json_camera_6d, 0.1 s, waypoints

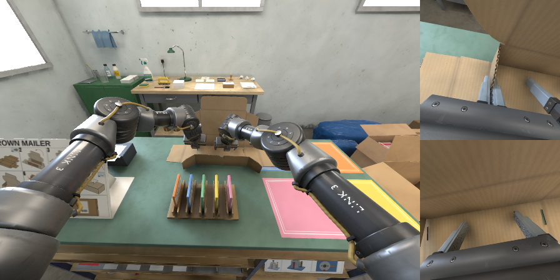R 89 48 830, 0 36 93, 100 1 -1, 100. L -71 35 808, 5 39 92, 100 5 -7, 3. Base. Head 6 38. Camera 562, 0 -79 -61
{"right": {"position": [0.089, 0.048, 0.830], "rotation": [0.009, -0.932, 0.363, 1.000, 0.007, -0.008], "gripper": 0.100}, "left": {"position": [-0.071, 0.035, 0.808], "rotation": [0.079, -0.920, 0.383, 0.996, 0.054, -0.075], "gripper": 0.003}, "base": [0.000, 0.000, 0.000], "head": [0.104, 0.664]}

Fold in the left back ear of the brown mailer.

{"right": {"position": [0.090, 0.065, 0.845], "rotation": [0.025, -0.919, 0.393, 1.000, 0.020, -0.016], "gripper": 0.100}, "left": {"position": [-0.071, 0.050, 0.827], "rotation": [0.082, -0.911, 0.405, 0.996, 0.056, -0.074], "gripper": 0.004}, "base": [0.000, 0.000, -0.001], "head": [0.111, 0.666]}
